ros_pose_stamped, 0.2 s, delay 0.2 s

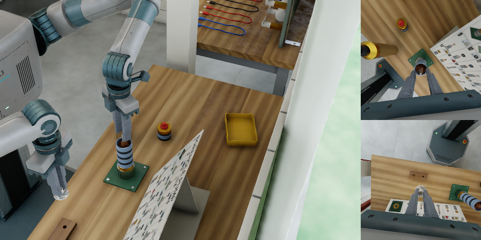R 502 -262 238, 0 0 -100, -11 99 0, 16. L 522 22 206, 0 0 -100, 92 -40 0, 34. Base. Camera 1119 -796 1221, -32 65 -69, 89 46 2
right_pose: {position: {x: 0.5022, y: -0.2619, z: 0.2381}, orientation: {x: 0.057, y: -0.998, z: -0.001, w: 0.000}}
right_gripper: {position: 0.0155}
left_pose: {position: {x: 0.5215, y: 0.0217, z: 0.2061}, orientation: {x: -0.837, y: -0.547, z: 0.001, w: 0.001}}
left_gripper: {position: 0.0337}
base: {forward: 0.0000, left: 0.0000, turn_left: 0.000}

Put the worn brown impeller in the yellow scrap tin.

right_pose: {position: {x: 0.5020, y: -0.2621, z: 0.2382}, orientation: {x: 0.057, y: -0.998, z: -0.001, w: 0.000}}
right_gripper: {position: 0.0005}
left_pose: {position: {x: 0.5215, y: 0.0222, z: 0.1754}, orientation: {x: -0.837, y: -0.547, z: 0.002, w: -0.001}}
base: {forward: 0.0001, left: -0.0001, turn_left: 0.000}
